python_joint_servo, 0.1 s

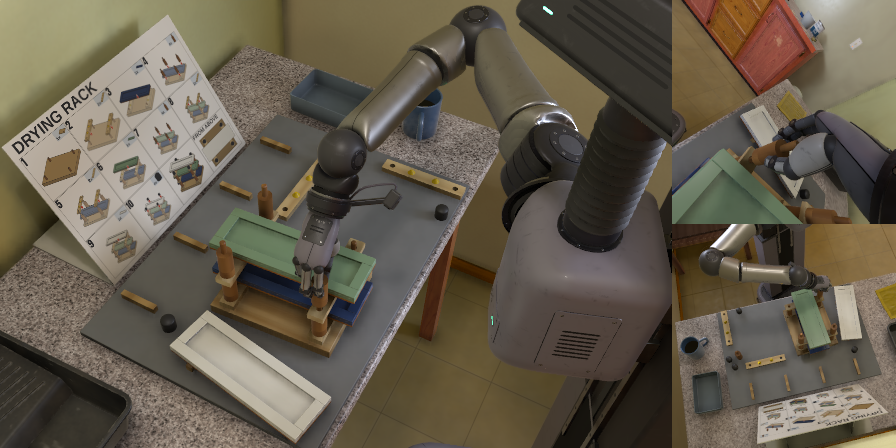R joints 107 74 62 133 -79 -42 -24, 363 -92 175, 1 3 -100, 28 96 3, 18, tips 13 23 105, 20 53 106, 5 54 105, -8 36 47. Torso joints 777. Base. Camera 256 550 1055, 9 -65 -75, -99 -14 1
arm.servo_j([1.876, 1.288, 1.085, 2.318, -1.381, -0.733, -0.411])
arm.gripper.move(0.018)
arm.move_thumb(0.013, 0.023, 0.105)
arm.move_index(0.020, 0.053, 0.106)
arm.move_middle(0.005, 0.054, 0.105)
arm.move_ring(-0.008, 0.036, 0.047)
torso.move(0.777)
base.move(0.000, 0.000, 0.000)

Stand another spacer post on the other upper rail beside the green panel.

arm.servo_j([1.866, 1.276, 1.080, 2.299, -1.364, -0.734, -0.425])
arm.gripper.move(0.003)
arm.move_thumb(0.015, 0.047, 0.096)
arm.move_index(0.018, 0.040, 0.101)
arm.move_middle(0.005, 0.042, 0.100)
arm.move_ring(-0.008, 0.035, 0.048)
